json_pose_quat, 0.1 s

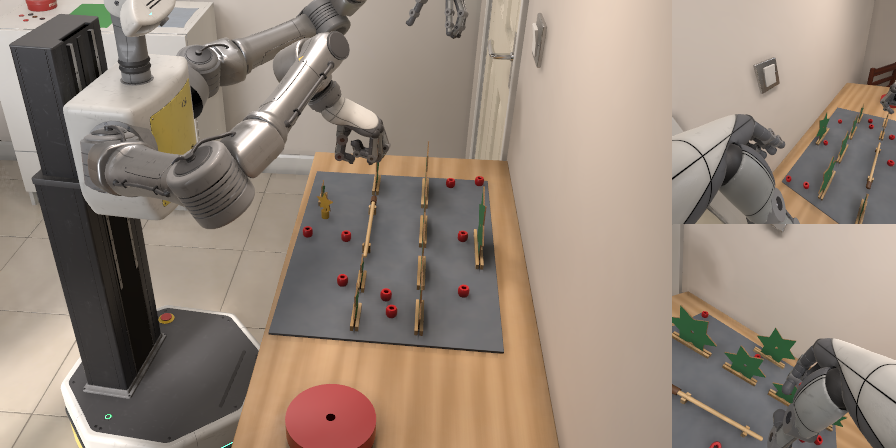R 552 -106 215, 0 7 -100, 100 4 0, 11, tips 17 32 122, 18 70 124, 7 47 80, -11 44 71. L 639 332 349, -22 -37 -90, -86 52 0, 104, tips 9 10 133, 25 -112 135, 6 -113 135, -11 -113 131. Base. Camera 749 -1334 893, -16 82 -55, 98 19 -1
{"right": {"position": [0.552, -0.106, 0.215], "rotation": [0.025, -0.693, -0.721, -0.024], "gripper": 0.011, "thumb": [0.017, 0.032, 0.122], "index": [0.018, 0.070, 0.124], "middle": [0.007, 0.047, 0.080], "ring": [-0.011, 0.044, 0.071]}, "left": {"position": [0.639, 0.332, 0.349], "rotation": [0.189, 0.480, -0.850, 0.109], "gripper": 0.104, "thumb": [0.009, 0.010, 0.133], "index": [0.025, -0.112, 0.135], "middle": [0.006, -0.113, 0.135], "ring": [-0.011, -0.113, 0.131]}, "base": [0.000, 0.000, 0.000]}

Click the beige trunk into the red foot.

{"right": {"position": [0.560, -0.054, 0.187], "rotation": [0.047, -0.682, -0.728, -0.042], "thumb": [0.016, 0.032, 0.122], "index": [0.017, 0.070, 0.124], "middle": [0.007, 0.047, 0.081], "ring": [-0.011, 0.043, 0.072]}, "left": {"position": [0.639, 0.333, 0.349], "middle": [0.007, -0.113, 0.135]}}
